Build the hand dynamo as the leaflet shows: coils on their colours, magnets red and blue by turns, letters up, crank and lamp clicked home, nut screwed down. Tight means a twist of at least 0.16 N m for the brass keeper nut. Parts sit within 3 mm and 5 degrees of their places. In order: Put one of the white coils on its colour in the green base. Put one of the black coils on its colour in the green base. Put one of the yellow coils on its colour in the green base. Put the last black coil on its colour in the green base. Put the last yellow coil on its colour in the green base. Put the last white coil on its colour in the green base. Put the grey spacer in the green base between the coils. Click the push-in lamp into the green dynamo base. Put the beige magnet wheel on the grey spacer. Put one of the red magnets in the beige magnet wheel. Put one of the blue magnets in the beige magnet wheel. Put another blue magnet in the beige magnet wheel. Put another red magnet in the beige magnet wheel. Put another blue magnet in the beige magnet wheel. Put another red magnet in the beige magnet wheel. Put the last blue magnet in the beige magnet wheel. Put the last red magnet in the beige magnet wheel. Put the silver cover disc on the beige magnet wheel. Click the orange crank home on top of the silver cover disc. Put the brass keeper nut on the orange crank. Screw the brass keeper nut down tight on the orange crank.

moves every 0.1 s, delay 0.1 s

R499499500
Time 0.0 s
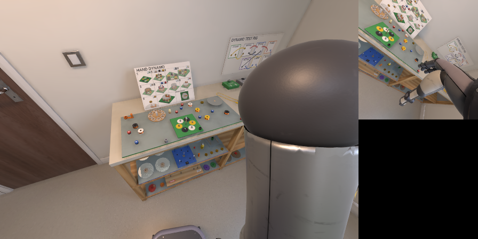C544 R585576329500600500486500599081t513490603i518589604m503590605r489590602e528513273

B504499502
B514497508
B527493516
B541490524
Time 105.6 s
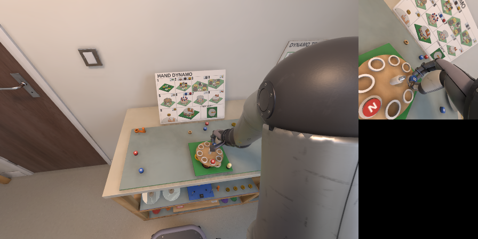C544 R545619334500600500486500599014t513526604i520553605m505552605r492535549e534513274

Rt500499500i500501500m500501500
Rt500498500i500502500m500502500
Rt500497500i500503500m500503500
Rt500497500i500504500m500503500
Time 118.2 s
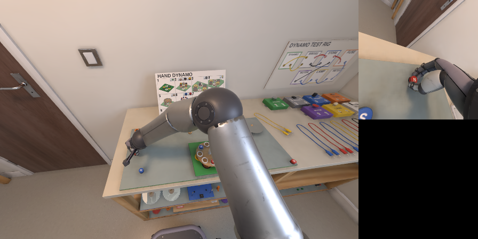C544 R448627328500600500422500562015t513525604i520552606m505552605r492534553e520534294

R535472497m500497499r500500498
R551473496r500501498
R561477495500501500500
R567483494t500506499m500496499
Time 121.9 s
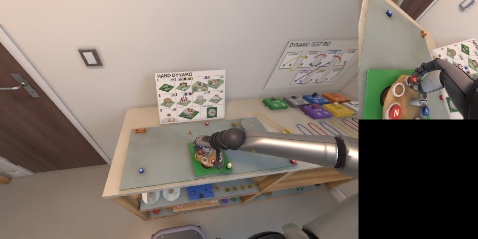C544 R526618324502600505423498564014t513525604i520551605m505552606r492535549e599546268

Rt500499500i500500499m500501500r500499500
Rt500498500i500501500m500502500r500499501
Rt500497500i500503500m500503500
Rt500496500i500504500m500504500
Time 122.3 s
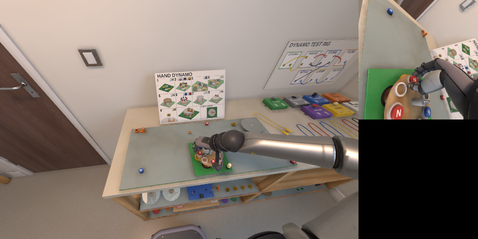C544 R526619324502600506423498564017t513523604i520552605m505553606r492535549e599546268

Rt500497500i500504500m500505500
Rt500499500i500503500m500503500r500499503
Ri500502500r500499504
Rr500499505
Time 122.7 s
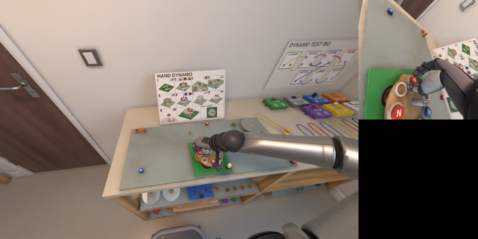C544 R526619324502600506423498564025t513520604i520556605m506558606r492535550e599546268

Ri500501500
Rr500500502
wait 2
R496494499
R490488498500498500500t500499500i500502500m500501499
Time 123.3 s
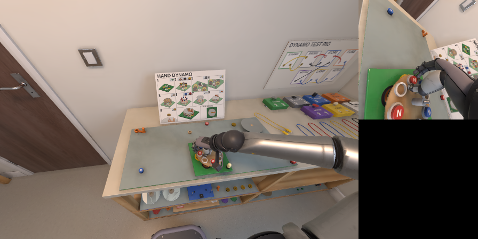C544 R526619324502600506423498564025t513520604i520558605m506558606r492534555e599546268

R475486494500495500500
R459489490499492500500m500501500
R444494487499489500500t500499500
R436497485498488500500
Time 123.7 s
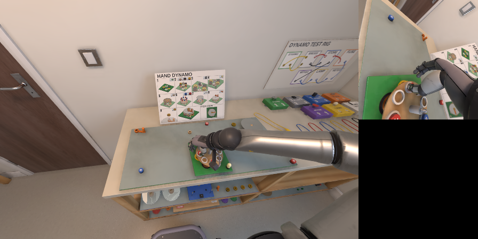C544 R520616322502600506421498561027t512520604i520560605m506559605r492534555e596542271

R432500483498487501500
R431502482498486501500
R430504481498486501500
R430505482498486501500
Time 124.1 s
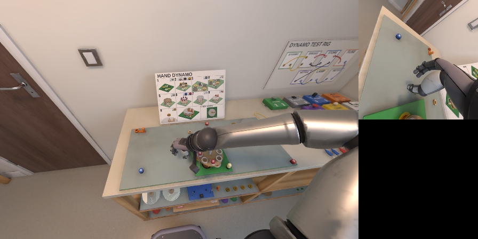C544 R500616317501600504413499550028t512519604i520560605m506560605r492534555e580534283

R430507482498487501500
R431508483498487501500
R434511483498487501500
R439513485499488501500e446512522
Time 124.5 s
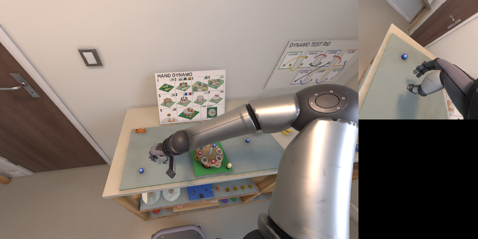C544 R479618312501600502407500537028t512519604i520560605m506560605r492534555e561531293

R452515488499491501500
R467515492499494501500
R482511495
hold
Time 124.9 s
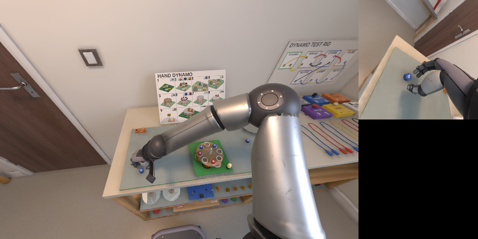C544 R463622307501600500404501526028t512519604i520560605m506560605r492534555e546535299

hold
hold
hold
R499505500
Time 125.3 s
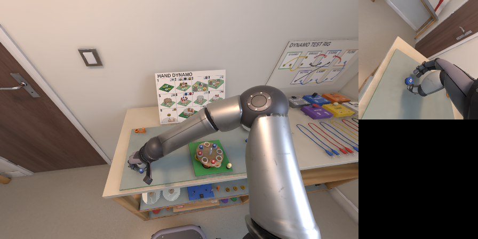C544 R460624307500600500403500525028t512519604i520560605m506560605r492534555e543536300

R499509499t500502500i500497500m500498500
R499511499t501504499i500499500m500497499
R499510499t500502500i500498500m500498500
R500506500t500503500m500498500
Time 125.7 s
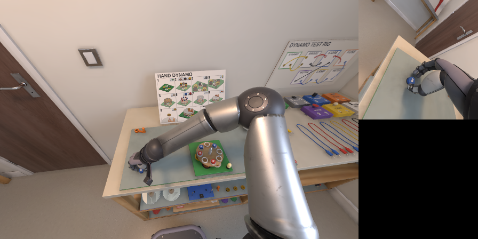C544 R460626307500600500403500525025t513521604i520558605m506558605r492534555e543538301

Rt500500501m500500501
R500501500t500503500i500499500m500498500
Rt500503500i500497500m500496500
Rt500505500i500496501m500494500
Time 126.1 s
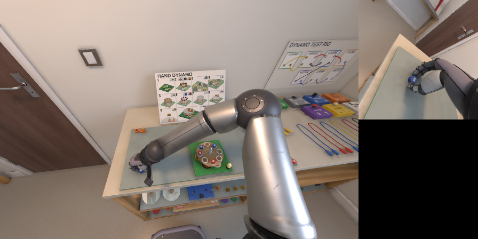C544 R460628307500600500403500525022t513523605i520557605m506557606r492534555e543539301

Rt500504500i500496500m500494500
Rt500499500i500495500m500499500
Ri500494500m500500499
Rt500504499i500499500m500497499
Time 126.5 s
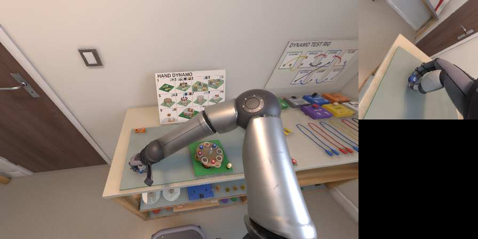C544 R460628307500600500403500525016t513525605i520553606m506553606r492534555e543539301

Rt501510498i499499499m500495498r500500499
Rt501508499i499500499m500496499r500500498
hold
Ri500497499r500500498e486485490
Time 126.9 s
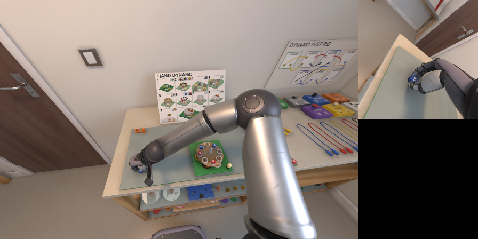C544 R460628307500600500403500525014t513525605i520553606m506552606r492534554e543539301

Rt500506498r500500498e475473482
Re469468477
Ri499498499r500501498e472474479
Re478482483
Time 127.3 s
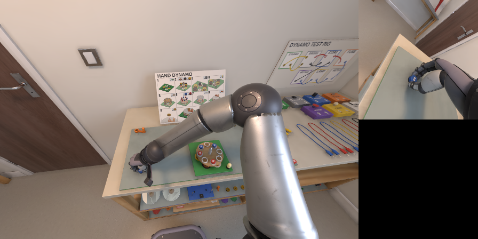C544 R460628307500600500403500525014t513525605i520552605m506552606r492534552e537533297

Re484488487
hold
Re491494493
hold
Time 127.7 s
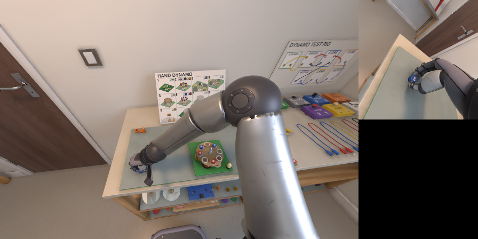C544 R460628307500600500403500525014t513525604i520553605m506552606r492535550e532528293

Re492495495
hold
hold
Re495497496
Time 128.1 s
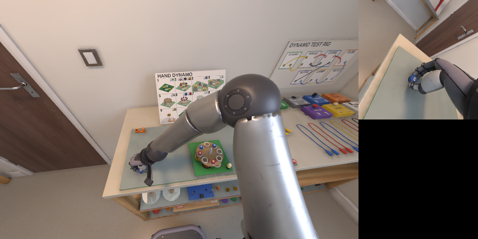C544 R460628307500600500403500525014t513525604i520553605m506552606r492535550e530527291

hold
hold
R500499499e496497495
R501492499500499500500
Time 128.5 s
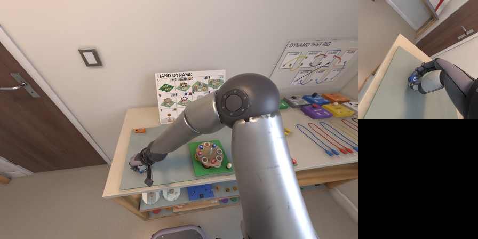C544 R460628307500600500403500525014t513525604i520553605m506552606r492535550e528527290

R505484500
R519475502500497500500t499506499i500498500m499495498
R536471504500494500500
R553472506500491500500
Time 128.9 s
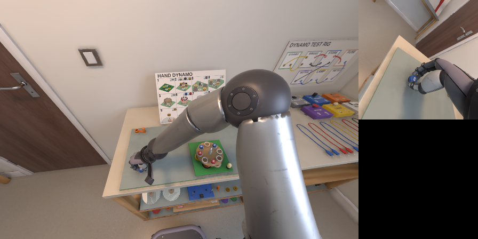C544 R462624307500600500403500524015t513525605i520553605m506552606r492535550e531524289

R564477507500490500500
R570482508500489500500t500507498i500497499r500500499
R572487508500488499500t500508498
R573491508500488499500m500495498
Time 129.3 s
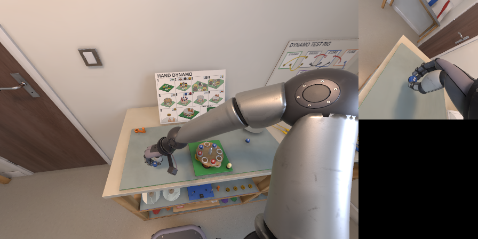C544 R480616309500600500401500515014t513525605i520552605m505552606r492535550e556525288

R573494508500488499500r500501499
R573497509500488500500
R573499508500488500500
R572502508500488499500
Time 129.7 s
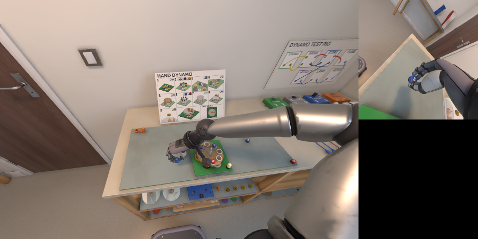C544 R503613313500600501400500502014t513526605i520552605m505552606r492536549e582535282

R568505508500489499500
R555508506499490499500
R541510505499493499500
R524509503
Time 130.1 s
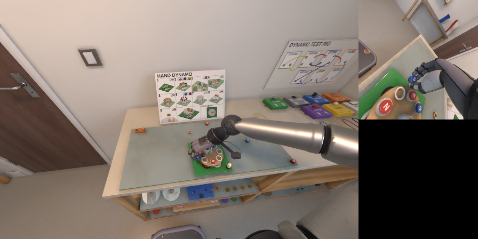C544 R524615316499600501401499490014t513526605i520552605m505552606r492536549e598548272

hold
hold
hold
hold
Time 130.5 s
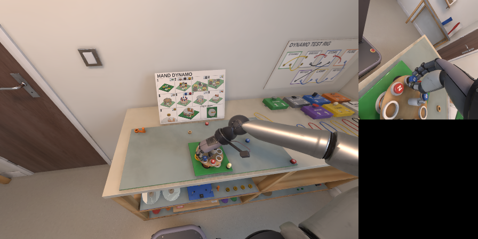C544 R530617316500600500401500486014t513526605i520552605m505552606r492536549e600551270

hold
R500500499503500501500
R501501498505500503500
R501503498506500504500
R500505499
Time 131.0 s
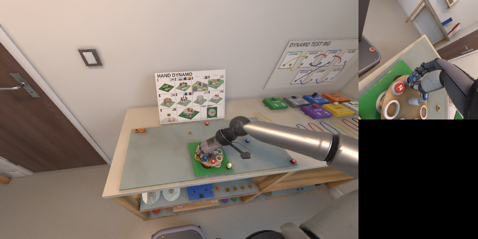C544 R531617316498600503401499486014t513526605i520552605m505552606r492536549e601552269

R499507499t500506498m500496498
Rt500502500i500499500m500499500
Rt500499500i500501500m500501500
Rt500498500i500502500m500502500
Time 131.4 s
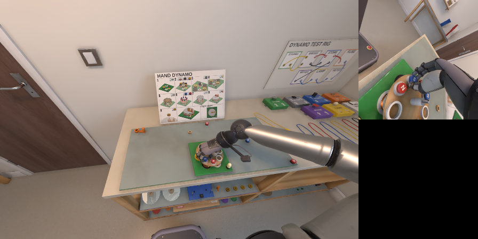C544 R531619316496600505401497486015t513525605i520552605m505552606r492536549e603554268

Rt500497500i500504500m500503500
Rt500496500i500505500m500504500
Rm500505500r500499503
Rr500499504
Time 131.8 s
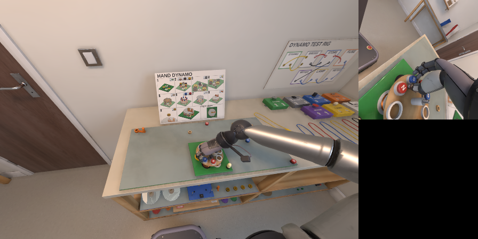C544 R531619316496600505401497486023t512521605i520557605m505556606r492536549e603554268

Rr500498505
Rr500499504
hold
Ri499500500
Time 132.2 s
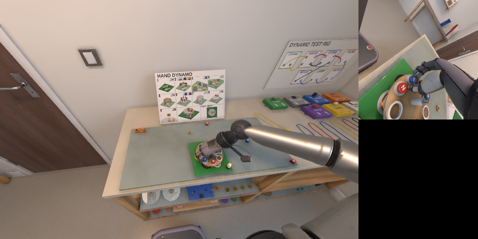C544 R531619316496600506401497486026t512520605i521558605m505559606r492534555e603554268

Rt500501500
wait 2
R499491500
R500481503500501500500t500498500i500501500m500501500e501499497
R502468514500504500500e499493498
R505460527499509499500e494486503
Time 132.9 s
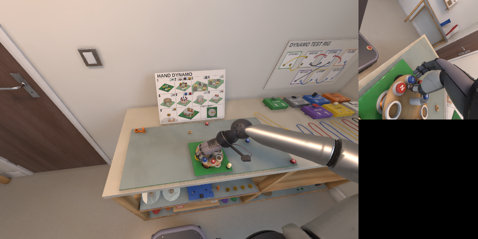C544 R531617316496600506401497486026t512521605i520558605m505559606r492534555e603554268

R509465545498514499500
R512475559498518499500
R514490568498521499500
R514501572499522499500
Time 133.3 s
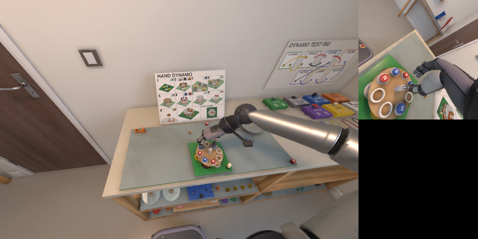C544 R533607328498600504400498499028t512519605i520559605m505560606r492534555e600549271

R515510572499522499500
R515516571499522499500
R515521570499522500500
R514525569499522500500
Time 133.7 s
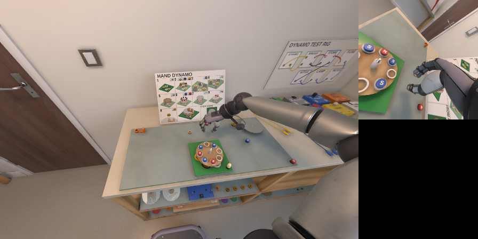C544 R538608350499600502402499522028t512519605i520559605m505560606r492534555e591546282

R514529566499521500500
R513532561499519499500
R510531547500515499500
R507527532500510500500
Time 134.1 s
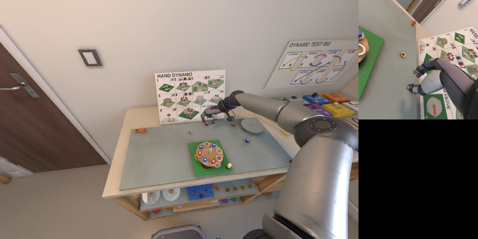C544 R542617371500600500410500544028t512519605i520559605m505560606r492534555e580552294

R503517516501506500500
R502509507
hold
R500500500
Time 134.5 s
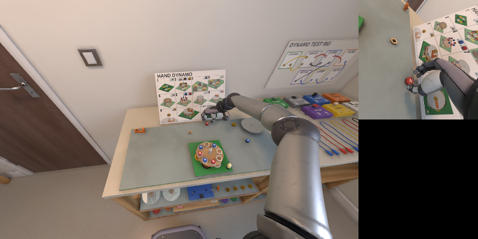C544 R544624379500600500414500552028t512519605i520559605m505560606r492534555e575558300

hold
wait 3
R500498498
hold
hold
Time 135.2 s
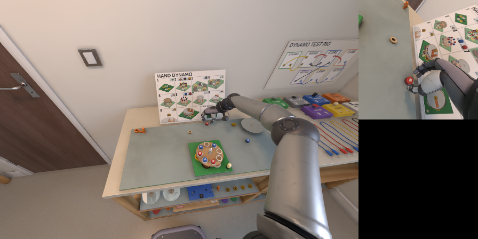C544 R544624380500600500415500552028t512519605i520559605m505560606r492534555e575558300

hold
R499499499
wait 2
R499504499
R499509499t500503500m500499500
R499511499t501507499i500498500m500497499
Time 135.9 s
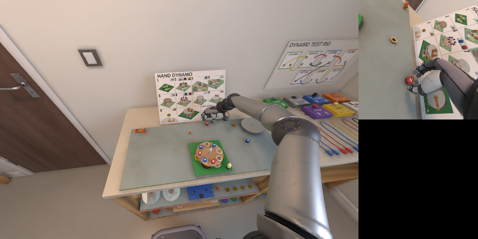C544 R544624379500600500415500552028t512519605i520559605m505560606r492534555e575558300

R499510499t500502500m500498500
hold
hold
Rt500499500
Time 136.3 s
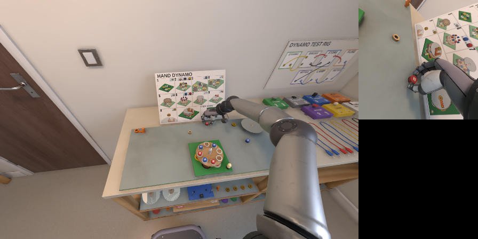C544 R544628379500600500415500552023t513522605i520557605m505558606r492534555e575560300

Rt500505500i500496500m500495500
Ri500495500m500494500
Rt500506500i500495500m500494500
Ri500495500m500494500
Rt500504499i500498500m500498499
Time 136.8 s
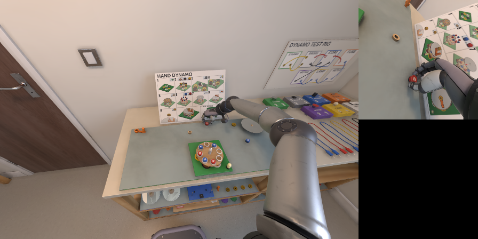C544 R544628379500600500415500552015t513525605i520553606m505552606r492534555e575560300

Rt501509497i500497499m500497498r500500499
R499498499t501510497r500500497
R499491498t501510497i499495498m500495498
R498483495t500509498m500494498
R496472483500502500500r500500498
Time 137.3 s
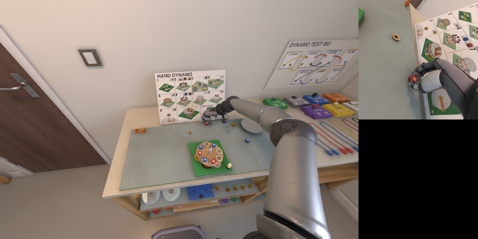C544 R544627379500600500415500552014t513527605i520553606m505553606r492534553e575560300

R493467468500504500500
R490467452500506500500
R487473440500507500500r500500498
R485481433499508500500
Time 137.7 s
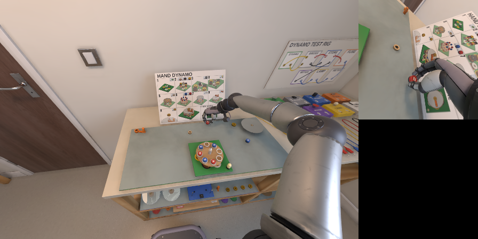C544 R543618372500600501416500555014t513526605i520552605m505552606r492534551e580550293

R485488431499508500500
R485495431499508500500
R486502435499507500500t501510497r500501499
R488507448499506500500
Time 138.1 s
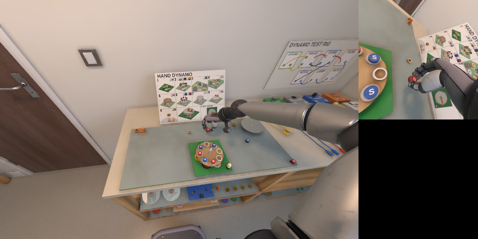C544 R539614352500600501422500562014t513526605i520552605m505552606r492534549e587537279

R492511463499504500500
R495509479
R498505490500501500500
hold
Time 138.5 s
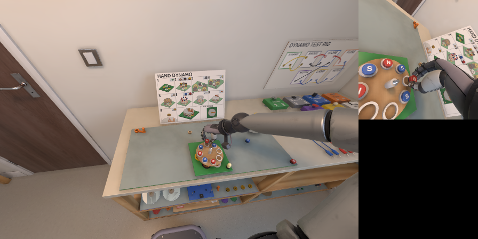C544 R536616338500600500425500566014t513526605i520552605m505552606r492535548e586530272

R499500499500500500500
hold
hold
R499500500
R499501500
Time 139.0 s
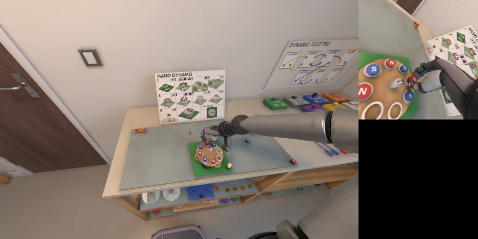C544 R536617337500600500425500567014t513526605i520552605m505552606r492535548e586530272

R499503500
R499505500
R499506500r500501500
R499505500t500504499i500498499m500498499
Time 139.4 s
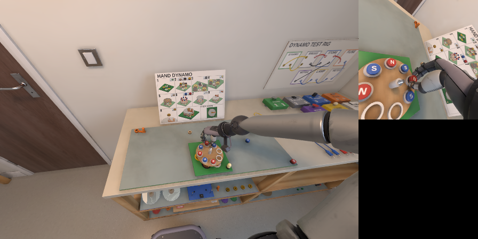C544 R536618337500600500425500567014t513526605i520552605m505552606r492535548e586531272

R499503500t500499500i500501500m500501500r500499500
Rt500498500i500502500m500502500r500499500
Rt500497500i500503500m500503500
Rt500497500i500504500m500504500
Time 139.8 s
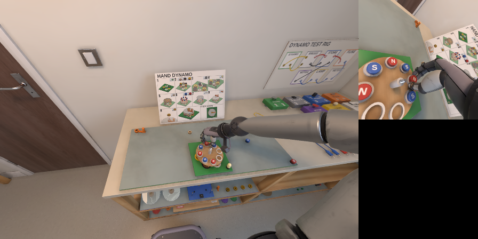C544 R536619337500600500425500566017t513524605i520554605m505553606r492535548e586531273

Rt500496500i500504500m500505500r500500502
Ri500502500r500499504
Ri500501500r500499505
Rr500500504
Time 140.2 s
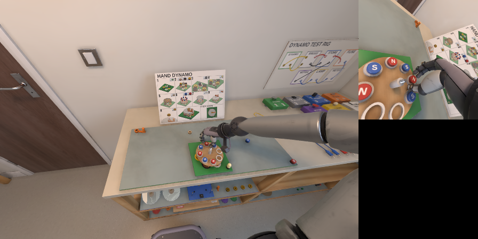C544 R536619337500600500425500566025t513520605i520558605m505558606r492534551e586531273

Rt500500499r500500503
Rm500499499
hold
Rr500500501
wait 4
R499500500
hold
hold
hold
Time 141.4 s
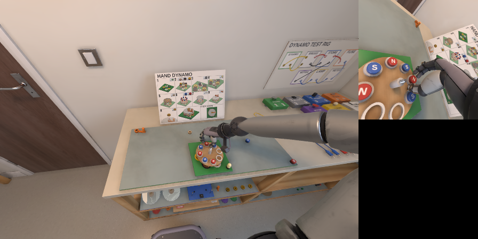C544 R536619337500600500425500566025t513520604i520558605m505558605r492534556e586531273

R502494500500501500500
R508488501500502500500t500499500i500502500m500502500
R525486504500504500500e514504483
R543489507500507500500i500501500e522511478
R558494510500510500500e526517476
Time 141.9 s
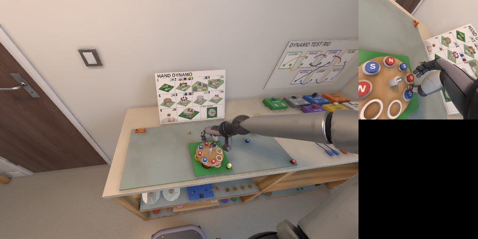C544 R538617338500600500426500568027t513520604i520559605m505559605r492534556e587531271

R566498512500511500500
R569501512500512499500
R570504512500512499500e513511488
R570506512500512499500e508508494
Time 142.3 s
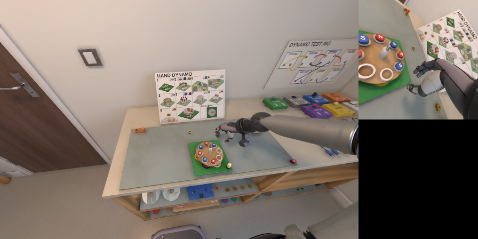C544 R557615342499600500434499575028t513519604i520560605m505560605r492534556e595536264

R570508513500512499500e508510498
R568511512500511499500
R563514511500511499500
R549517508500508499500
